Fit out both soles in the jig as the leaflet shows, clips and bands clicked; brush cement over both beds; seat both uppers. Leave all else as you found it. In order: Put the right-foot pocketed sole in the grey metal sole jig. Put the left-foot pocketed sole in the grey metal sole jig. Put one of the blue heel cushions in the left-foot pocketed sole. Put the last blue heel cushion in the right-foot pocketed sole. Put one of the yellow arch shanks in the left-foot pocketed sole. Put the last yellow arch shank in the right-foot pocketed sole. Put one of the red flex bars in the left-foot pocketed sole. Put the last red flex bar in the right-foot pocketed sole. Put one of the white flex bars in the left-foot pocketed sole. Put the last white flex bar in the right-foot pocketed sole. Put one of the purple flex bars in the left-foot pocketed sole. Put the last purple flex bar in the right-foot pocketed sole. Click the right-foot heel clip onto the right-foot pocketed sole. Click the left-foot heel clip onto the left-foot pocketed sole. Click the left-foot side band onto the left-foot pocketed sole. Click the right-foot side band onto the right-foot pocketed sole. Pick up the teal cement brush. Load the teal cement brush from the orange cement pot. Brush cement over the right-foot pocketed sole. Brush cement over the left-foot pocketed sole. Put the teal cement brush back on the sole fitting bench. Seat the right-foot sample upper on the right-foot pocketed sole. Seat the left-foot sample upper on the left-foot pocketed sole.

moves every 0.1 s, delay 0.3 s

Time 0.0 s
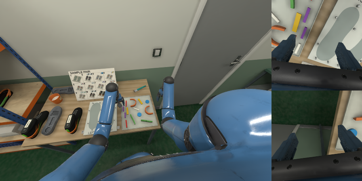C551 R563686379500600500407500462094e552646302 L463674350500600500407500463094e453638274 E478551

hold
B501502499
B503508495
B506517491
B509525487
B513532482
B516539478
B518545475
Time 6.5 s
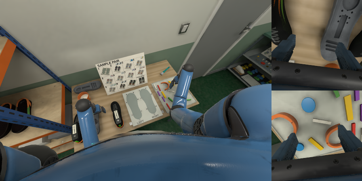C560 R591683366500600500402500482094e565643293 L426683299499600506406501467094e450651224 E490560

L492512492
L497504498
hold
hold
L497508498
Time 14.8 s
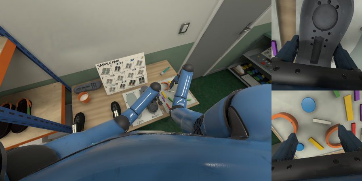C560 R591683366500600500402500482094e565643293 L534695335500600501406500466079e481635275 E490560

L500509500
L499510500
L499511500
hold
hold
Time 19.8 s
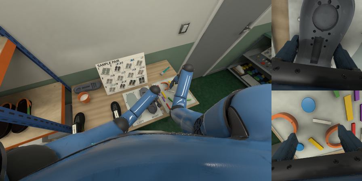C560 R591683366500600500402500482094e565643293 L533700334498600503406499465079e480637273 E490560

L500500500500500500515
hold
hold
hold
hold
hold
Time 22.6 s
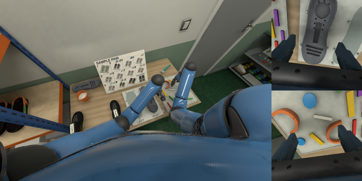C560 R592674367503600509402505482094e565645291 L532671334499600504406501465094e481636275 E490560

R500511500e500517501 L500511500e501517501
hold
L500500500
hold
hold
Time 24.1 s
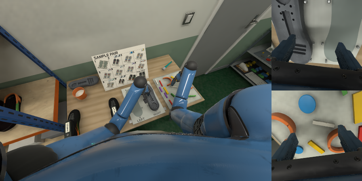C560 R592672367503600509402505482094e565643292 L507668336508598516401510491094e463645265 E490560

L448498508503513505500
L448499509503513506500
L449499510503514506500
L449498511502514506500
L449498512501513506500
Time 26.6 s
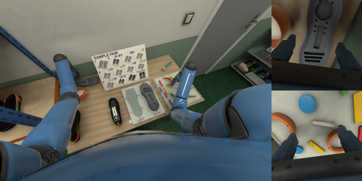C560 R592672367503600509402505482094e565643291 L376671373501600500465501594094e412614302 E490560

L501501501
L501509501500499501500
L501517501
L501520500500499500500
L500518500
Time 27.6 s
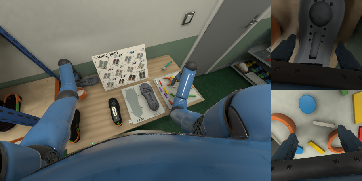C560 R592672367503600509402505482094e565643291 L376682374500600500465500594094e412612303 E490560

L500499499500500500460
L500500499500500500460
L500500500500500500460
hold
hold
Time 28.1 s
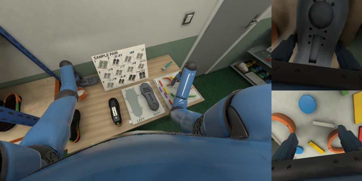C560 R592672367503600509402505482094e565643291 L376684373500600500465500594094e412612303 E490560

L500499500500500501460
L500500500500500500490
L500500500500500500490
L500500500500500500490
hold
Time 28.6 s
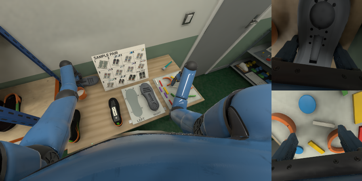C560 R592672367503600509402505482094e565643291 L376684374499600500465499594079e412612303 E490560

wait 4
R500498500 L500498499
R500492500e500493500 L500492499e501494499
R500485500e500485499 L500485500e500484500
R500479500e500480500 L500478500e500480500
R500474499e500479501 L500473499e501482499
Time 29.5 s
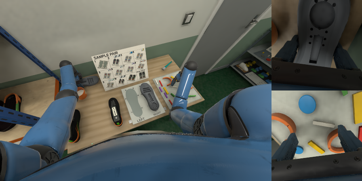C560 R592672367503600509402505482094e565643291 L376684373500600500465500594079e413612303 E490560

R500476499e500479501 L500475499e500481499
R500479500e500480500 L500478500e500480500
R500481500e500481500 L500480500e500481500
R500481500e500481500 L500481500e500481500
R500481499e500481499 L500481500e500481500
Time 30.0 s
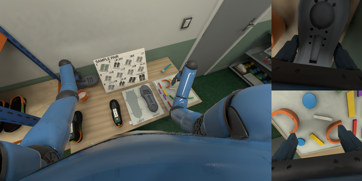C560 R591670367503600509402505482094e565642292 L376682374500600500465500594079e413612303 E490560

R500481499e500481499 L500480500e500481500
R501482500e500481499 L500481499e500481500
R501483500e500481499 L500483499e500480500
R500487500e499482497 L500488500e500480501
Re499491498 L500494500e500489501
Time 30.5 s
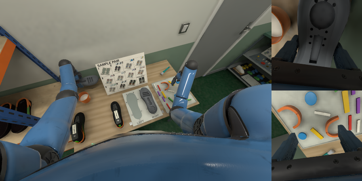C560 R591670367503600509402505482094e565642292 L376682374500600500465500594079e413612303 E490560

Le500498500
hold
hold
hold
L504489491500497500500
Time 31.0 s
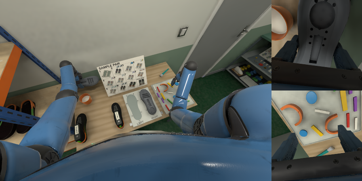C560 R591672367503600509402505482094e565643291 L376684373500600500465500594079e412613303 E490560

L509480480500494500500
L515482468500492500500
L519487460500490500500
L523489457500488499500
L525489456500486499500
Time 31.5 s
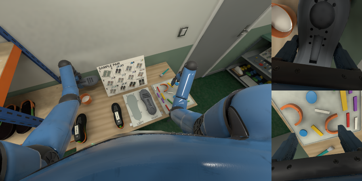C560 R592672367503600509402505482094e565643291 L379678368499600501459499591079e417624294 E490560

L527492458503486501500
L529496460507485503500
L531500461507485502500
L534503461506485500500
L537505464505484499500
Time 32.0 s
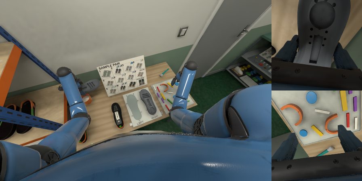C560 R592672367503600509402505482094e565643291 L392673345497600505438494578079e429643272 E490560

L539506466503483498500
L542506469502483496500
L544505473501483496500
L546505476500483495500
L548505479500483495500
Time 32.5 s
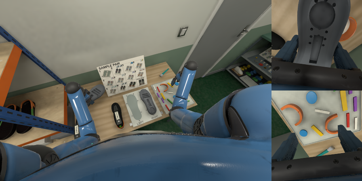C560 R591672367503600509402505482094e565643292 L412675326494599514417487555079e442651248 E490560

L549505483500484495500
L550505487499484494500
L552505492499483494500
L552505495498484495500
L552505498498484495500
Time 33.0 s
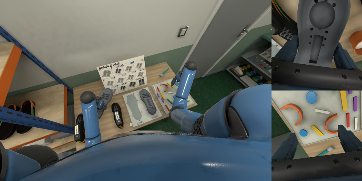C560 R591672367503600509402505482094e565643292 L438678315497599513404494526079e446652233 E490560

L553505502498484495500
L553505505497485496500
L551506507497486497500
L547515508495487499500
L542525508492488501500
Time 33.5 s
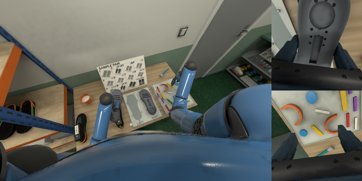C560 R591672367503600509402505482094e565643292 L467681313501600510400502495079e447652237 E490560

L538531509494490501500
L537533511498491500500
L532530510500492500500
L525524508501493499500
L515514505501496499500
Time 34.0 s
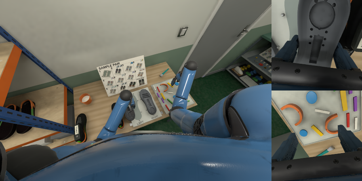C560 R591672367503600509402505482094e565643291 L490693318499600500404499473079e454650250 E490560

L505505502
hold
hold
L500501501500499500500
L500503502
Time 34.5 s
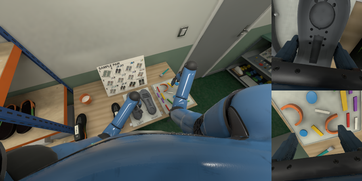C560 R591672367503600509402505482094e565643291 L499702321500600500406500465079e457649253 E490560

L500506501
L500508500
L499508500
L499507500
L500508500
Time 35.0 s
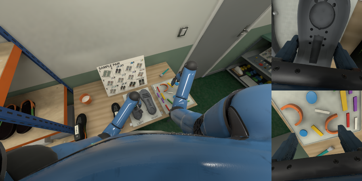C560 R591672367503600509402505482094e565643291 L499704322500600500407500464079e457649254 E490560

L500508499
hold
L500501500
hold
hold
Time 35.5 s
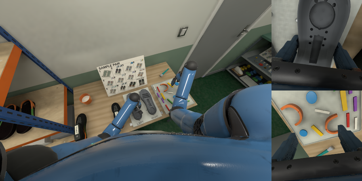C560 R591672367503600509402505482094e565643291 L499708322500600500407500464079e457649253 E490560

L500500500500500500515
hold
hold
hold
L500497499
L500486499
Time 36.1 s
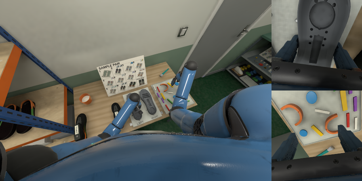C560 R591672367503600509402505482094e565643292 L499708322500600500407500464093e457649254 E490560

L500476500
L500473500
L500476500
L500486500
L500495500
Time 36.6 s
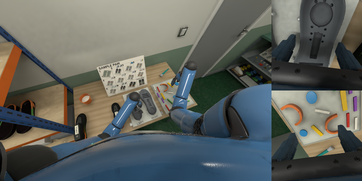C560 R591672367503600509402505482094e565643292 L499701322500600500407500464094e457649254 E490560

hold
hold
hold
B498495505
B495486513
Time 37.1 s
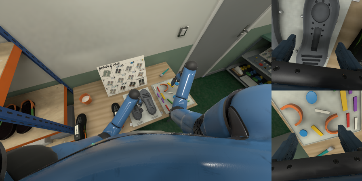C560 R591672367503600509402505482094e565643292 L499696322500600500407500464094e458649254 E490560

B493476521
B491468526
B489463530
B488462532
B489464532
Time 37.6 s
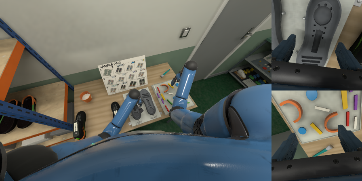C560 R592672367503600509402505482094e566643292 L500696322500600500407500464094e459649254 E490560

R498499500 B491469528
B493476522
B495485514
hold
hold
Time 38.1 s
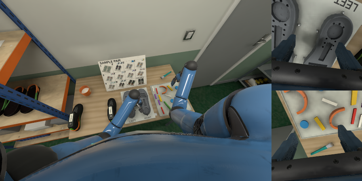C560 R591672367503600509402504482094e564643292 L499696322499600500407500464094e457649255 E490560

hold
hold
hold
hold
R500504490500491500460 L487494496
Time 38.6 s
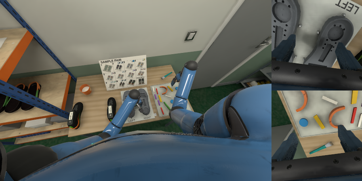C560 R592672367503600509402505482094e566643292 L499696322500600500407500464094e458649254 E490560

R498509480500482500460 L471488492500501501500
R496514472499477500460 L460484489501502501500
R495519469497474499461 L455482488501502501500
R496526468495472499500 L454481488502502501500
R497533469494473500500 L454482489504503501500
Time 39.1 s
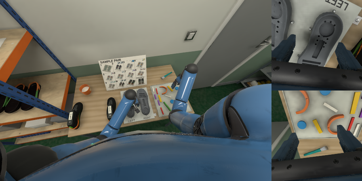C560 R591676359501600509408504460076e563646284 L488691319499600501406499466094e453650249 E490560

R498539472495476500500 L453488489503503501500
R499541477497479500500 L452494488502502502500
R499537484499486499500 L451496488501502502500
R499529491499493499500 L450497487501502502500
R499516496500497500500 L450498487500502503500
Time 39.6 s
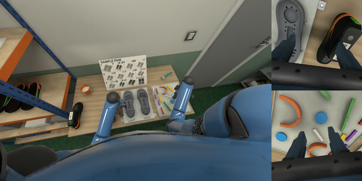C560 R589695344499600501438500422051e559650271 L462684312498600506405500470094e446652235 E490560

R499504499500499500500 L450498487500502503500
L450497488500502503500
L450497487499502503500
L450497487499502502500
L450497487500503502500
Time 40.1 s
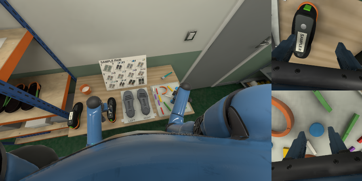C560 R589703341500600500443500418051e558651268 L435682305496600507403498474094e448651227 E490560

L450497488500503502500
L450497488500502502500
L450497488500502502500
L452498488500502502500
L458498490500502502500
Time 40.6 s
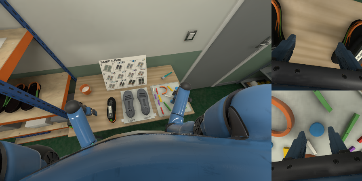C560 R589703341500600500443500418051e558651268 L408680298494600507402496479094e450651230 E490560

L467500492
L482500495
hold
hold
hold
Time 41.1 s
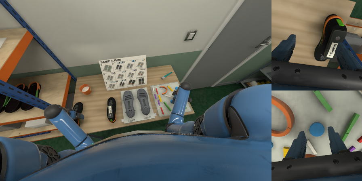C560 R589703341500600500443500418051e558651268 L389680292493599508402494481094e446652236 E490560

R499509501
R498517502 L499500500
R498517501501500500500
R499513500
R500507499
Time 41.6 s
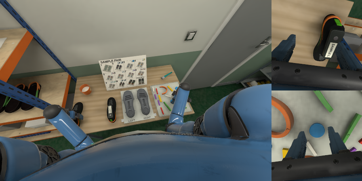C560 R589707342500600500443499418051e558651268 L389680293492599508402494481094e446652236 E490560

hold
hold
R500499500500500500460
R500500500500500500460
R500500501500500500460
hold
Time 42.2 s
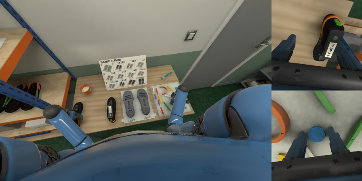C560 R588710342500600501443500418051e557651268 L388680293492599508402494481094e446652236 E490560

hold
hold
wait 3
R500500500500500500460
hold
hold
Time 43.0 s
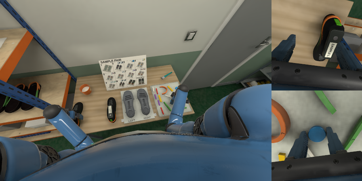C560 R588710342500600500443500418039e557651268 L388680293492599508402494481094e446652236 E490560

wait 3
R492488497500498500500
R481477494500495500500
R468478490500492500500
R457484487500490500500
R451488486500489500500
R450490485499489500500
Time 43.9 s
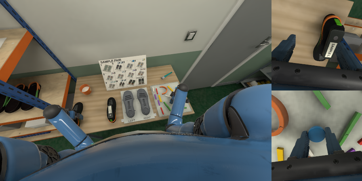C560 R583704340500600501448501415039e555651263 L388680292492599507402493481094e446652236 E490560

R450493485499489501500
R450494486500489501500
R450494486500488501500
R450495485500488501500
R449496485499489501500
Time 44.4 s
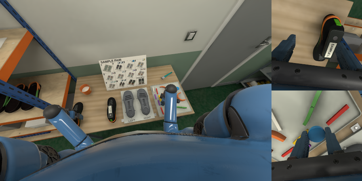C560 R556698332501600500466501406039e552652252 L389680293492599507402494481094e446652236 E490560

R449497485499489501500
R449498486500488501500
R449499486500488501500
R449499486499489501500
R450501485499489501500
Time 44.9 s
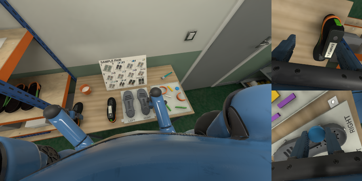C560 R528696324501600500488501401039e555651250 L389680293492599507402494481094e446652237 E490560

R450503485500488501500
R451505486500488501500
R458508488499491501500
R469510491499494501500
R484507496500496501500
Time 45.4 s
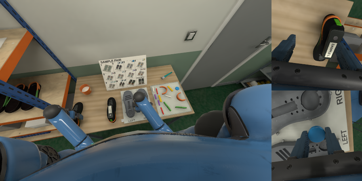C560 R501696316501600501510501400039e551652257 L388680293492599507402493481094e446652236 E490560

R495502499
hold
hold
R500505500500500499500
R500509501
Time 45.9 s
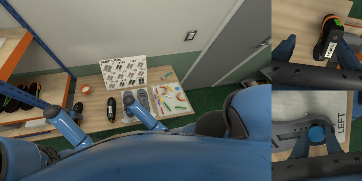C560 R490700313500600500518500402039e549651259 L389680293492599508402494481094e446652236 E490560

R499508501
R500506500
hold
hold
R500500500
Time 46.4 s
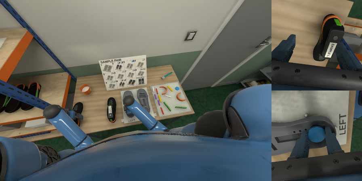C560 R490703313501600500518500402039e549651259 L389680293492599508402494481094e446652236 E490560

hold
R500500500500500500515
R500500500500500500505
hold
hold
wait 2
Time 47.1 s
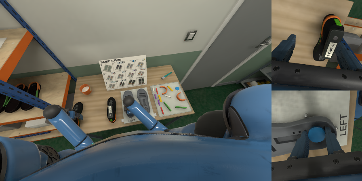C560 R490703313501600500518500402039e549651259 L389680293492599508402494481094e446652236 E490560

R502499500500500500509
R509491504
R519482510
R530483517
R540489521
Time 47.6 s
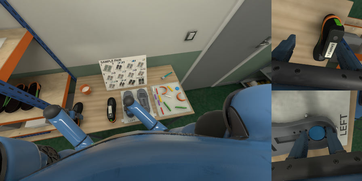C560 R491703313501600500518500402044e549652259 L389680293492599508402494481094e446652236 E490560

R544494523
R545496525
R545497525
R544497525
R544498525
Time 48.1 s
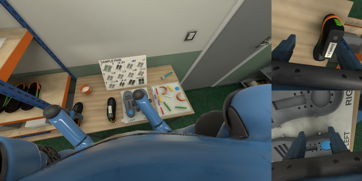C560 R510696324500600500518500402052e551652257 L388680293492599508402494481094e446652237 E490560

R545498525
R545499525
R545500525
R545500525
R545500525
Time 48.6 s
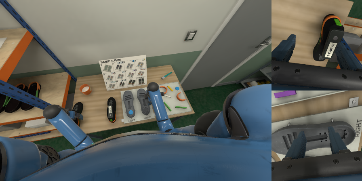C560 R535695338500600500518500402052e551651262 L389680293492599508402494481094e446652236 E490560

R545501525
R545501525
R545502525
R545502525
R544503525
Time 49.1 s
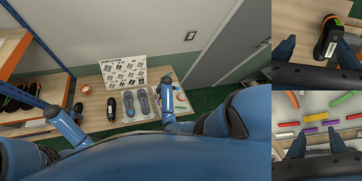C560 R559695351500600500518500402052e554650274 L389680293492599508402494481094e446652236 E490560

R544503525
R545504525
R545505525
R544506525
R542507524
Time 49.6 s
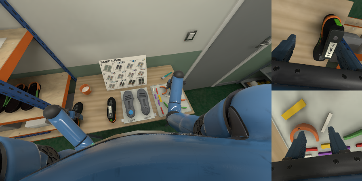C560 R584697365500600500518500402052e563644290 L388680293492599508402494481094e446652236 E490560

R535510520
R526511515
R514506508
hold
hold
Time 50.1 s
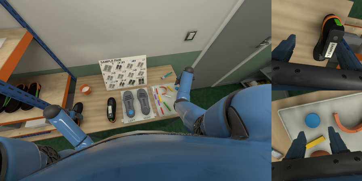C560 R605702377500600500518500402052e574634305 L388680292492599508402494481094e446652236 E490560

R499500500500500500500
hold
hold
hold
hold
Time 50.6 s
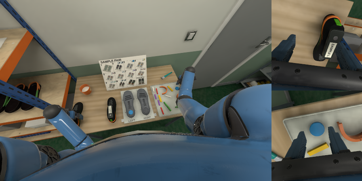C560 R608703378500600500518500402052e575633306 L389680293492599508402494481094e446652237 E490560

R499508499
R498517498
R498517499
R499512500
R500506500
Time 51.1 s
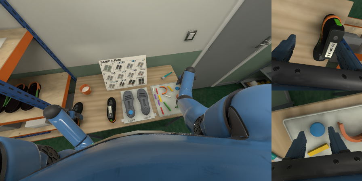C560 R608706378500600500518500402052e575633307 L389680293492599508402494481094e446652236 E490560

hold
hold
R500500499501500500460
R500500500501500500460
R500500500500500500460
